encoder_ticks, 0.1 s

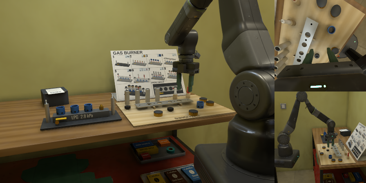R joints -16 33 93 1 53 61, 514 65 106, 0 1 -100, -72 -70 -1, 46. Torso joints 435. Base. Camera -409 337 325, 97 -6 -24, -6 -100 -1
1865,2422,3111,2054,2655,2747,46,435,0,0,2048

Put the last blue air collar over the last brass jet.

1929,2430,3120,2049,2639,2686,46,435,0,0,2048
